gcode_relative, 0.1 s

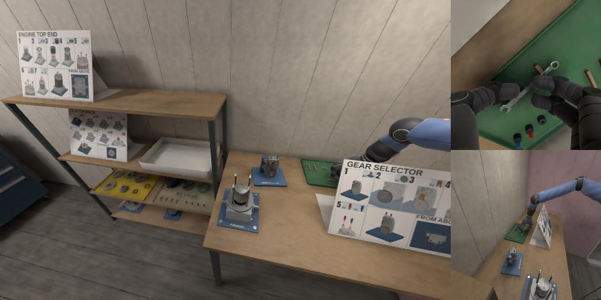R 801 -423 841, 20 11 -97, 61 76 21, 16, tips 0 -20 159, 15 18 160, -15 19 160. Base. Camera 139 15 1452, 76 22 -62, 27 -96 -1

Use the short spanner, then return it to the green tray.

G91 G1 X-0.3 Y0.8 Z3.4 A0.2 B1.1 C-3.0 S16.5
